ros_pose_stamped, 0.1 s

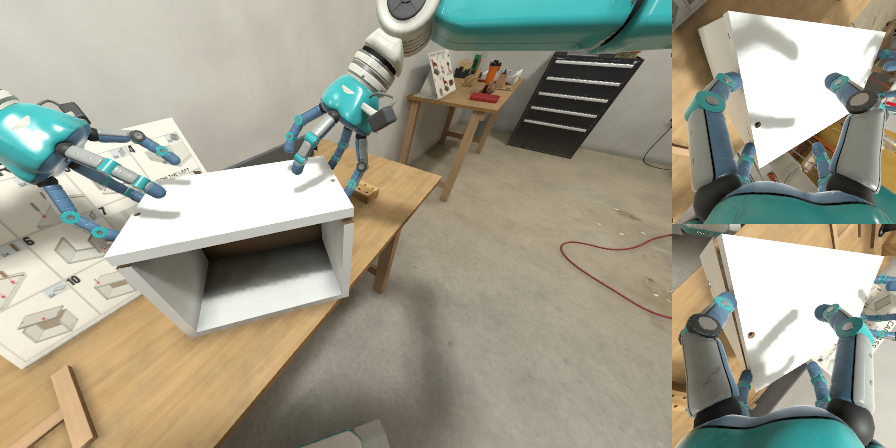R 480 -75 257, -3 58 -82, 69 60 40, 105, tips 0 -67 122, 51 0 125, 0 52 125, -69 0 122. L 471 165 250, 1 -61 -79, 73 -54 42, 110, tips 0 61 123, 62 0 123, 0 -62 123, -62 0 123. Base. Head -15 42. Camera 157 -22 425, 72 -19 -67, -26 -97 0
right_pose: {position: {x: 0.4796, y: -0.0747, z: 0.2567}, orientation: {x: -0.353, y: -0.885, z: -0.275, w: 0.127}}
right_gripper: {position: 0.1054}
right_thumb: {thumb_x: 0.0000, thumb_y: -0.0669, thumb_z: 0.1224}
right_index: {index_x: 0.0505, index_y: 0.0000, index_z: 0.1248}
right_middle: {middle_x: 0.0000, middle_y: 0.0519, middle_z: 0.1250}
right_ring: {ring_x: -0.0686, ring_y: 0.0000, ring_z: 0.1221}
left_pose: {position: {x: 0.4715, y: 0.1650, z: 0.2496}, orientation: {x: 0.868, y: 0.378, z: -0.124, w: 0.297}}
left_gripper: {position: 0.1096}
left_thumb: {thumb_x: 0.0000, thumb_y: 0.0612, thumb_z: 0.1227}
left_index: {index_x: 0.0618, index_y: 0.0000, index_z: 0.1233}
left_middle: {middle_x: 0.0000, middle_y: -0.0619, middle_z: 0.1233}
left_ring: {ring_x: -0.0621, ring_y: 0.0000, ring_z: 0.1234}
base: {forward: 0.0000, left: 0.0000, turn_left: 0.000}
head: {pan: -0.262, tilt: 0.733}

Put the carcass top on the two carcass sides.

right_pose: {position: {x: 0.4783, y: -0.0677, z: 0.2604}, orientation: {x: -0.339, y: -0.887, z: -0.286, w: 0.133}}
right_gripper: {position: 0.0897}
right_thumb: {thumb_x: 0.0000, thumb_y: -0.0569, thumb_z: 0.1244}
right_index: {index_x: 0.0525, index_y: 0.0000, index_z: 0.1248}
right_middle: {middle_x: 0.0000, middle_y: 0.0538, middle_z: 0.1250}
right_ring: {ring_x: -0.0566, ring_y: 0.0000, ring_z: 0.1251}
left_pose: {position: {x: 0.4681, y: 0.1548, z: 0.2522}, orientation: {x: 0.859, y: 0.388, z: -0.123, w: 0.309}}
left_gripper: {position: 0.0946}
left_thumb: {thumb_x: 0.0000, thumb_y: 0.0618, thumb_z: 0.1227}
left_index: {index_x: 0.0581, index_y: 0.0000, index_z: 0.1241}
left_middle: {middle_x: 0.0000, middle_y: -0.0372, middle_z: 0.1250}
left_ring: {ring_x: -0.0624, ring_y: 0.0000, ring_z: 0.1233}
base: {forward: 0.0001, left: 0.0000, turn_left: -0.001}
head: {pan: -0.259, tilt: 0.733}
